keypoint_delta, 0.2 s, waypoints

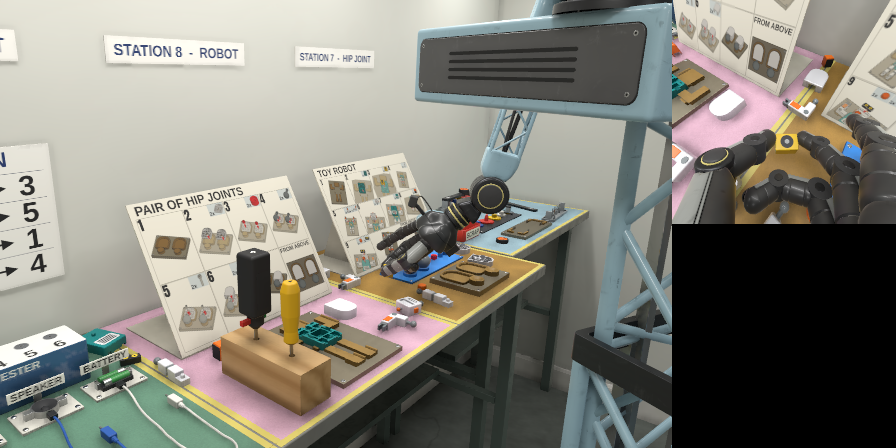R 132 436 1213, -75 65 10, 14 0 99, 26, tips 0 -22 176, 30 90 178, 0 27 181, -30 -25 119. Camera 510, 0 27 96, 100 -1 0

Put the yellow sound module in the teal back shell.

R479489458501498530501498500t500503499i500500500m500494499r500500500
